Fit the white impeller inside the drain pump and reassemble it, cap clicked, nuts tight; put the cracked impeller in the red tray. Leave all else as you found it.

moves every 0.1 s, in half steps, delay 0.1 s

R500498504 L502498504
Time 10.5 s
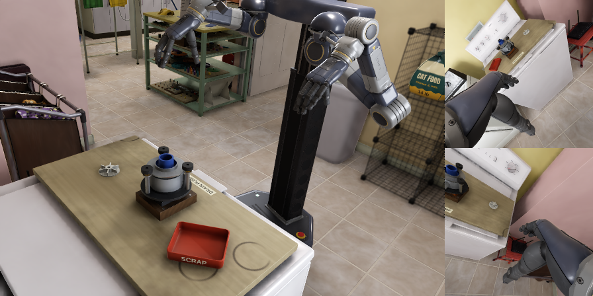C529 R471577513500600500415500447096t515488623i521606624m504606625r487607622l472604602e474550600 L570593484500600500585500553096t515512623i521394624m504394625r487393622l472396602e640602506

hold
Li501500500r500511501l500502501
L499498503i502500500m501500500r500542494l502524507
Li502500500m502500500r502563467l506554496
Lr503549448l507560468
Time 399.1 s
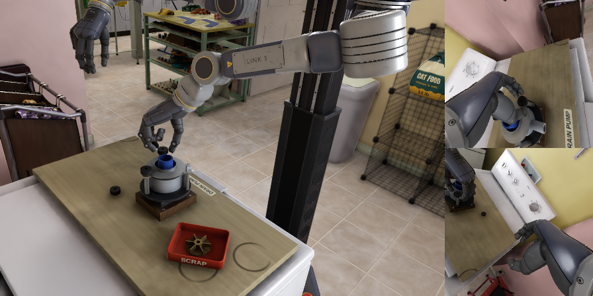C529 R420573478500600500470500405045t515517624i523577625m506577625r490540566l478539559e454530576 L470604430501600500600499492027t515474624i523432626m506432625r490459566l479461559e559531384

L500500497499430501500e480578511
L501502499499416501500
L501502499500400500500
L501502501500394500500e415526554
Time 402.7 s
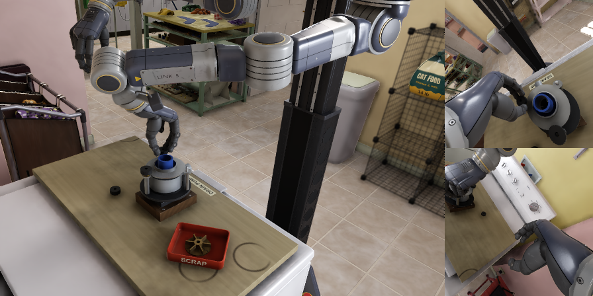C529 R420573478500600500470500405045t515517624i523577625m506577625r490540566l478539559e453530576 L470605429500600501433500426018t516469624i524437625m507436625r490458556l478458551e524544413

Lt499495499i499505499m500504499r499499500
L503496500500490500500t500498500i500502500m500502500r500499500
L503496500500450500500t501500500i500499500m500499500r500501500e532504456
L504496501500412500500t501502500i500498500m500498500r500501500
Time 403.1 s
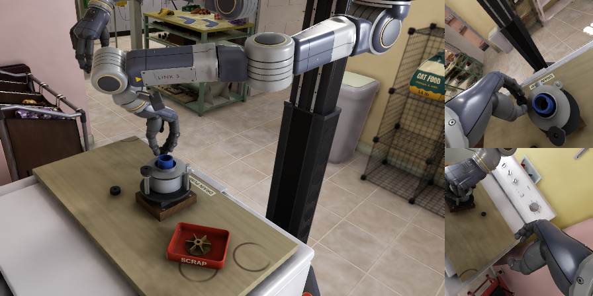C529 R420573478500600500470500405045t515517624i523577625m506577625r490540566l478539559e454530576 L470605430500600500446500416020t516470625i524436626m507435626r490458556l478458551e527545409

L506496500500394500500t500503499i500497499m500497499e592520411
L504494499500390500500t500503500i500497500
L504494501501390501500e597516433
L503494503501392501500i500498500
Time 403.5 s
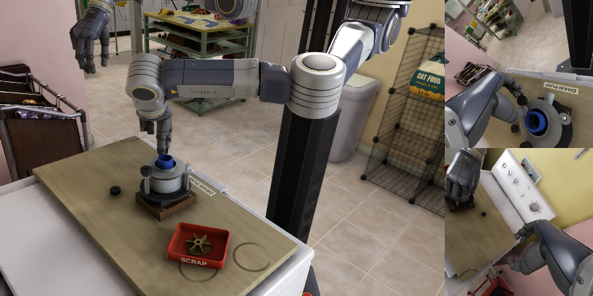C529 R420573478500600500470500404045t515517624i523577625m506577625r490540566l478539559e454530576 L470604429500600499525499403026t516474625i524433626m507432625r490458556l478458551e548549391

L504496504501402501500t500501500r500500502l500501501e575486459
L503496503501414501500r500502503l500500503e549460470
L503498500500420500500t499500500r500501506l500501504
L503500500500428500500t499500500i499500500m500499501r500501504
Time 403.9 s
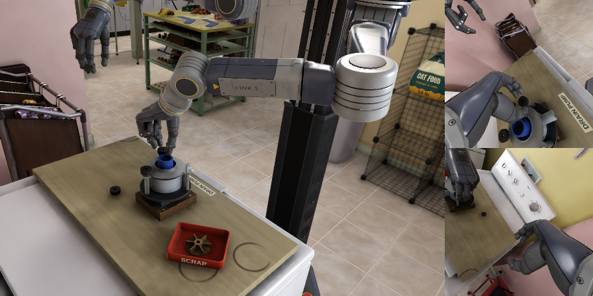C529 R420573478500600500470500405045t515517624i523577625m506577625r490540566l478539559e454530576 L470604429500600499580499441028t516475625i524431625m507432625r490460560l478459554e561541384

L504500501501434501500l501503504e504464496
L504500501501436501500r500500502l501502503e500496500
L503500503500430500500r500500502l501501503e497548506
L501500501500424500500r500500502e487566513
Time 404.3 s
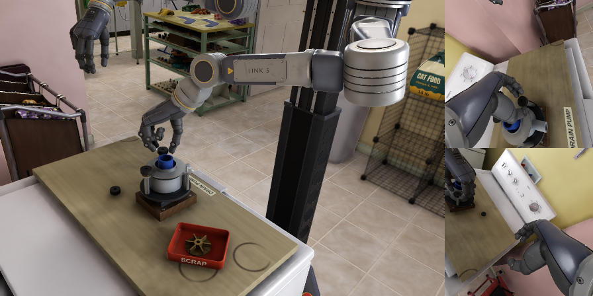C529 R420573478500600500470500405045t515517624i523577625m506577625r490540566l478539559e454530576 L470604430501600500599499487028t515475625i523431625m507431626r490460563l479461558e562541384

L500500497500418500500r500500502
L500502497500408500500r500500502
L500502500499400501500e425524541
L501502501497394500500
